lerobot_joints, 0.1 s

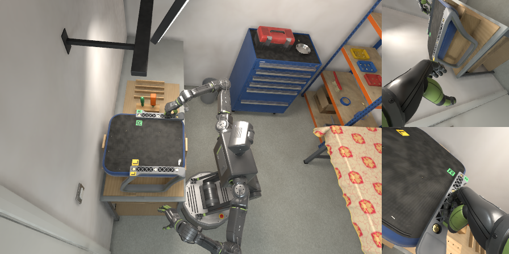R joints 50 106 -39 124 94 -56 28, 377 -393 1045, 3 11 -99, 100 1 3, 0, tips 17 38 106, 20 49 106, 7 44 67, -10 42 59, -21 40 54. L joints 67 69 -36 102 106 -77 -71, 486 304 1105, 58 0 -81, 2 100 1, 73, tips 15 -3 125, 21 -91 126, 4 -91 125, -13 -91 122, -27 -92 108. Torso joints 391. Base. Camera 567 560 2486, -19 -50 -84, -98 15 13
{"right_j1.pos": 50.1, "right_j2.pos": 106.1, "right_j3.pos": -39.4, "right_j4.pos": 124.0, "right_j5.pos": 94.1, "right_j6.pos": -56.2, "right_j7.pos": 27.6, "right_grip.pos": 0, "right_thumb_x.pos": 17.3, "right_thumb_y.pos": 38.3, "right_thumb_z.pos": 106.0, "right_index_x.pos": 20.1, "right_index_y.pos": 49.4, "right_index_z.pos": 106.1, "right_middle_x.pos": 6.6, "right_middle_y.pos": 44.0, "right_middle_z.pos": 66.6, "right_ring_x.pos": -10.1, "right_ring_y.pos": 41.6, "right_ring_z.pos": 59.1, "right_little_x.pos": -21.4, "right_little_y.pos": 40.5, "right_little_z.pos": 53.8, "left_j1.pos": 67.1, "left_j2.pos": 68.5, "left_j3.pos": -36.2, "left_j4.pos": 102.2, "left_j5.pos": 106.3, "left_j6.pos": -77.4, "left_j7.pos": -70.9, "left_grip.pos": 76, "left_thumb_x.pos": 14.6, "left_thumb_y.pos": -2.6, "left_thumb_z.pos": 124.5, "left_index_x.pos": 21.3, "left_index_y.pos": -90.9, "left_index_z.pos": 125.5, "left_middle_x.pos": 3.9, "left_middle_y.pos": -90.7, "left_middle_z.pos": 125.5, "left_ring_x.pos": -12.6, "left_ring_y.pos": -91.3, "left_ring_z.pos": 121.5, "left_little_x.pos": -27.3, "left_little_y.pos": -92.3, "left_little_z.pos": 108.1, "t1.pos": 390.9, "forward.pos": 0.0, "left.pos": 0.0, "turn_left.pos": 0.0}

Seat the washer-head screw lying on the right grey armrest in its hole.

{"right_j1.pos": 49.6, "right_j2.pos": 105.4, "right_j3.pos": -39.5, "right_j4.pos": 123.6, "right_j5.pos": 93.5, "right_j6.pos": -56.4, "right_j7.pos": 27.7, "right_grip.pos": 0, "right_thumb_x.pos": 18.2, "right_thumb_y.pos": 42.5, "right_thumb_z.pos": 104.8, "right_index_x.pos": 19.9, "right_index_y.pos": 47.7, "right_index_z.pos": 106.1, "right_middle_x.pos": 6.5, "right_middle_y.pos": 44.0, "right_middle_z.pos": 67.0, "right_ring_x.pos": -10.6, "right_ring_y.pos": 42.1, "right_ring_z.pos": 59.3, "right_little_x.pos": -21.0, "right_little_y.pos": 40.4, "right_little_z.pos": 53.8, "left_j1.pos": 67.2, "left_j2.pos": 68.4, "left_j3.pos": -36.3, "left_j4.pos": 102.0, "left_j5.pos": 106.2, "left_j6.pos": -77.5, "left_j7.pos": -70.9, "left_grip.pos": 76, "left_thumb_x.pos": 14.6, "left_thumb_y.pos": -1.8, "left_thumb_z.pos": 124.7, "left_index_x.pos": 21.4, "left_index_y.pos": -90.9, "left_index_z.pos": 125.5, "left_middle_x.pos": 3.9, "left_middle_y.pos": -90.9, "left_middle_z.pos": 125.5, "left_ring_x.pos": -12.6, "left_ring_y.pos": -90.7, "left_ring_z.pos": 121.4, "left_little_x.pos": -27.3, "left_little_y.pos": -92.1, "left_little_z.pos": 107.9, "t1.pos": 390.7, "forward.pos": 0.1, "left.pos": 0.0, "turn_left.pos": 0.0}
